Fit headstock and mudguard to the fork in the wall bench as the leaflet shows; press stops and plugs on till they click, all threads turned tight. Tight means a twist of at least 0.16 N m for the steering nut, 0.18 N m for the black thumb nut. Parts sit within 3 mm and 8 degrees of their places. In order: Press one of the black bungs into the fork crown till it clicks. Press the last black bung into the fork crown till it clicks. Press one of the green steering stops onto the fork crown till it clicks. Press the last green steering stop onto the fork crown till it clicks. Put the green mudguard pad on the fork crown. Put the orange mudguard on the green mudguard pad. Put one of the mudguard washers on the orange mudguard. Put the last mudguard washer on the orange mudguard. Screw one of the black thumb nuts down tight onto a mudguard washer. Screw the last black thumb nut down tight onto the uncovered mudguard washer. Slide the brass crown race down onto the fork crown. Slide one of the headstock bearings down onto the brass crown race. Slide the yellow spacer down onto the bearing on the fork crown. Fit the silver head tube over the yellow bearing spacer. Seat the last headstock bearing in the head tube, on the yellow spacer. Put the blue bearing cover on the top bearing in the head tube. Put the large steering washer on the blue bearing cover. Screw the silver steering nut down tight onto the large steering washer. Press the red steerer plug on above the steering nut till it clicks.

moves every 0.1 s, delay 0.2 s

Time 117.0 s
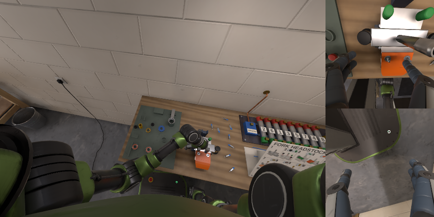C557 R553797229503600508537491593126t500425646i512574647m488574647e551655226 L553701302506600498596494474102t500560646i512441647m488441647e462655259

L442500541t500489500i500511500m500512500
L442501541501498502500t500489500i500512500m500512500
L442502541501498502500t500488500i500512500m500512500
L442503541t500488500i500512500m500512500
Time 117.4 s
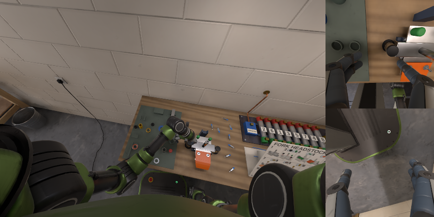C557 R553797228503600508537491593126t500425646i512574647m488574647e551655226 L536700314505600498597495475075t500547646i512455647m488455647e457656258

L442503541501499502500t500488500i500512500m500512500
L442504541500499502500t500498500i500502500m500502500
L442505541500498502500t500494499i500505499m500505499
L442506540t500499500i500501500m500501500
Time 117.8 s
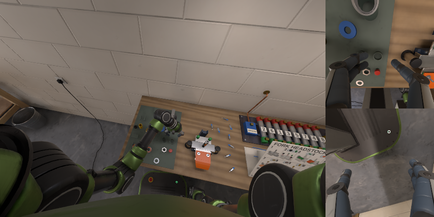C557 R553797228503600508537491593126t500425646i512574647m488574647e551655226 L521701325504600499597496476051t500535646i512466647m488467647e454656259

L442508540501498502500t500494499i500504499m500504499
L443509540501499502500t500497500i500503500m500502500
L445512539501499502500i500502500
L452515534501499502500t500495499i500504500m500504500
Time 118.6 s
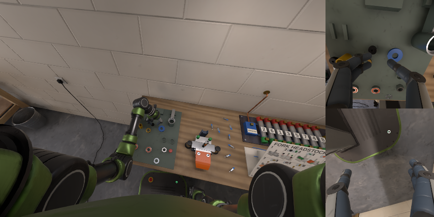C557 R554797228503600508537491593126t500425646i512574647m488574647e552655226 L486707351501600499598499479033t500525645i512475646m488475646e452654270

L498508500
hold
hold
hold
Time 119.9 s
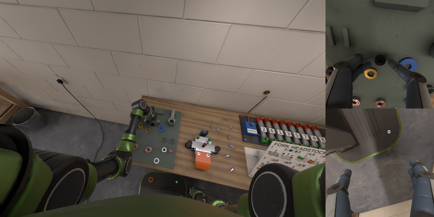C557 R554797228503600508537491593126t500425646i512574647m488574647e551655226 L482718353499600500598501480036t500527645i512474646m488474646e452654272

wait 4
L500499498
hold
hold
hold
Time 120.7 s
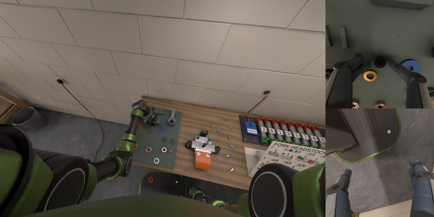C557 R554797228503600508537491593126t500425646i512574647m488574647e551655226 L482720353499600500598501480036t500527645i512474646m488474646e452654272

hold
Lt500496500i500504500m500504500
hold
Lt500496500i500504500
Lt500496500i500504500m500504500
Lt500496500i500504500m500504500
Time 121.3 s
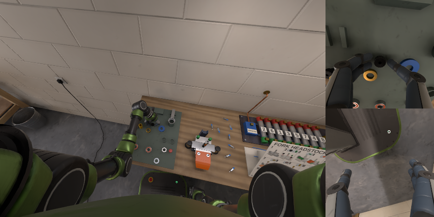C557 R554797228503600508537491593126t500425646i512574647m488574647e551655226 L482720353499600500598501480033t500526645i512475646m488475646e452654272

Lt500496500i500504500
Lt500496500i500504500m500504500
Lt500496500i500504500m500504500
Lt500501500i500499500
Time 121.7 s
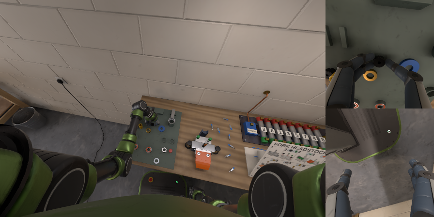C557 R554797228503600508537491593126t500425646i512574647m488574647e551655226 L482720353499600500598501480023t500520645i512481646m488480646e452654272

Lt500499500i500501500m500499500
Lt500496498i500503499m500501499
Lt500492497i500506498m500504498
L500497499t500494498i500505499m500504499
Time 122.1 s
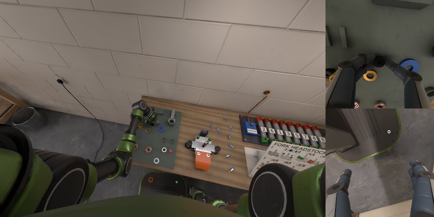C557 R554797228503600508537491593126t500425646i512574647m488574647e551655226 L482720353499600500598501480021t500520645i512481647m488483646e452654272

L501492499m500504499
L505486494500499500500
L512481484i500505498
L522478471501498500500t500495499m500504499
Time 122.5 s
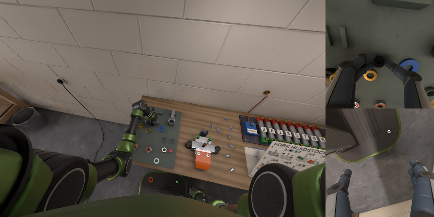C557 R554797228503600508537491593126t500425646i512574647m488574647e551655226 L482719353499600500598501480019t500518644i512482646m488482646e452654272

L532476459501497500500
L540477450500496500500
L546478446500496500500t500494498m500505499
L550480446500496500500t500493497i500506498
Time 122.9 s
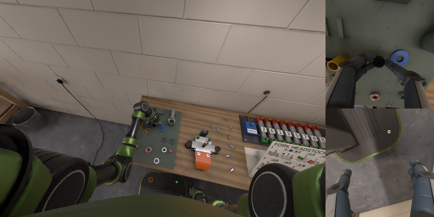C557 R554797228503600508537491593126t500425646i512574647m488574647e552655226 L487713347499600500598501482018t500518645i512483646m488483646e452655265

L553481448500496500500m500506498
L555482450500496500500t500493498
L557483451500496500500i500507498
L559484453
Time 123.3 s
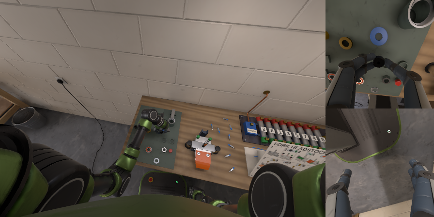C557 R554797228503600508537491593126t500425646i512574647m488574647e551655226 L502707331498600501599502486018t500517645i512482646m488483646e450657254

L560485455500497499500
L562486458500496499500
L564487461500496499500
L566487463500496500500
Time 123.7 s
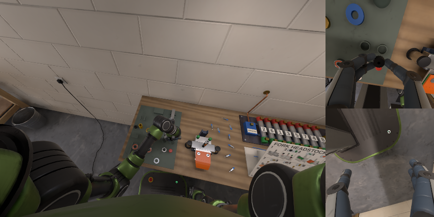C557 R554797228503600508537491593126t500425646i512574647m488574647e551655226 L520702317498600501599502490018t500518645i512483646m488483646e450657251

L568488466500496500500
L570489469500496500500
L571490471500496499500
L572492474500496499500
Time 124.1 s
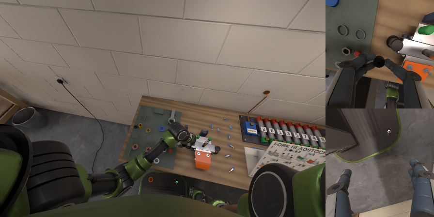C557 R554797228503600508537491593126t500425646i512574647m488574647e551655226 L539698305497600501600503494018t500518645i512483646m488483646e456656255

L572494476500496499500
L567499480
L557504484501497500500
L541508489
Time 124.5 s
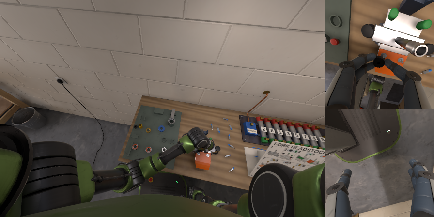C557 R553797228503600508537491593126t500425646i512574647m488574647e551655226 L561696297497600501600503498018t500518645i512483646m488483646e469654259

L523511494
L509511497500499499500
L502509499
L499506499
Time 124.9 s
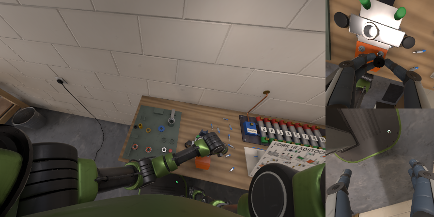C557 R553797228503600508537491593126t500425646i512574647m488574647e551655226 L575697294496600501600504501018t500518645i512483646m488483646e480650262

hold
hold
hold
L499500499
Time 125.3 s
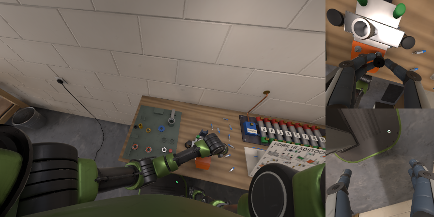C557 R553797228503600508537491593126t500425646i512574647m488574647e551655226 L577700293497600501600503501018t500518645i512483646m488483646e481650262

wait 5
L498500500
hold
hold
L497501500499501499500
L496502500497501499500
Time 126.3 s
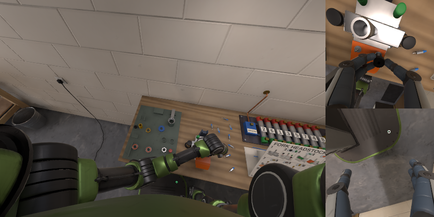C557 R553797228503600508537491593126t500425646i512574647m488574647e551655226 L577701293497600501600503501018t500518645i512483646m488483646e480650262

L496504500
L497505500
L498505500
hold
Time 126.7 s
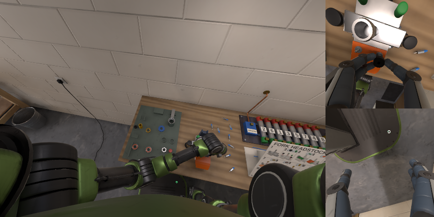C557 R553797228503600508537491593126t500425646i512574647m488574647e551655226 L576701293498600499600502501018t500518645i512483646m488483646e480650262

hold
hold
hold
hold
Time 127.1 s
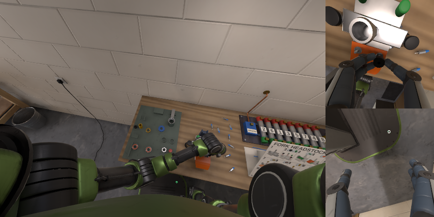C557 R553797228503600508537491593126t500425646i512574647m488574647e551655226 L576703294498600498600502500018t500518645i512483646m488483646e479650262

L499503499
L499507499
L499509499
L499508500
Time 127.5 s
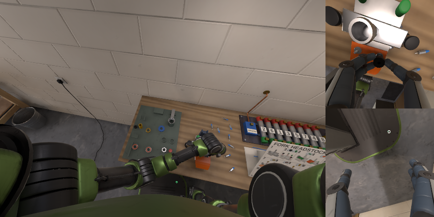C557 R553797229503600508537491593126t500425646i512574647m488574647e551655226 L576703294498600498600502501018t500518645i512483646m488483646e479650262

L499505500
hold
Lt500492497i500505498
L498500500
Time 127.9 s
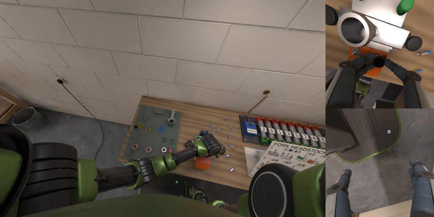C557 R553797228503600508537491593126t500425646i512574647m488574647e551655226 L576705293498600498600502501018t500518645i512483646m488483646e479650262

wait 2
L492500499500498499500t500496499i500502500m500503500
L486500497501496499500t500500501i500500501m500500501
L481500489501495499500t500501500i500498500m500498500
L483501481502494499500t500501499i500496500m500496500
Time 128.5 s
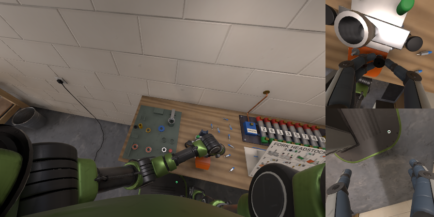C557 R553797229503600508537491593126t500425646i512574647m488574647e551655226 L576706293498600499600502501018t500519645i512483646m488484646e479650262

L503502477m500496500
L524502482i500497500m500497500
L527501501t500493498
L517499520t500498500m500499500
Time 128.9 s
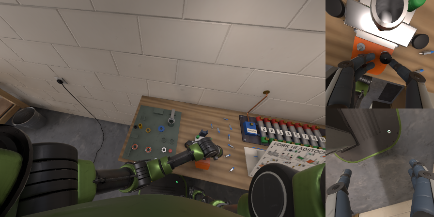C557 R553797228503600508537491593126t500425646i512574647m488574647e551655226 L573706290500600500600500506029t500527646i512481646m488481646e474652259

L506499536t500500501i500500499m500499500
L501499543t500501500i500506499m500499500
L484499529t500501500i500510498
L468499511
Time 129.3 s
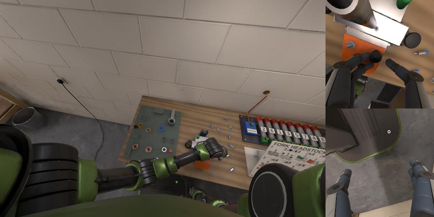C557 R553797229503600508537491593126t500425646i512574647m488574647e551655227 L579706292499600500600501507029t500522645i512471648m488480646e481650262

L471500490i500502500m500510498
L484500477i500499500m500504499
L494499471i500498501m500501500
L497500466
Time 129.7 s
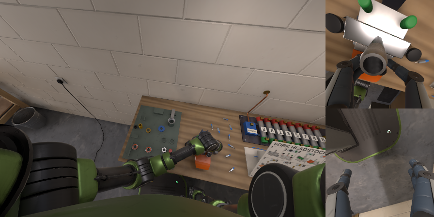C558 R553797228503600508537491593126t500425646i512574647m488574647e551655226 L573706298500600500600500507026t500522645i512480646m488478646e476651261

L512501468t500492499m500499501
L527501478t500488498
L527499500t500490498
L516499521t500498499
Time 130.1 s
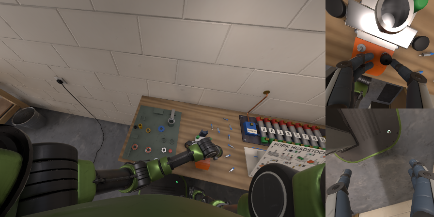C557 R553797228503600508537491593126t500425646i512574647m488574647e550655226 L572706289500600501600500507033t500529646i512478647m488479646e473653258

L506500537t500501500
L500499544t500503501
L484499529i500509498
L468498511m500507498
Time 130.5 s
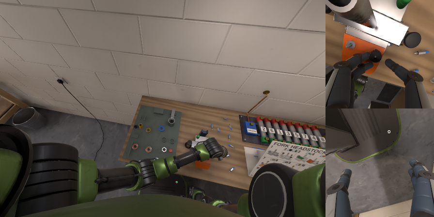C557 R553797229503600508537491593126t500425646i512574647m488574647e551656227 L579706292499600500600501507029t500521645i512471648m488478647e481650262

L472500490i500502500m500509498
L484500477i500499500m500503499
L494499471i500499500
L497500467m500499500
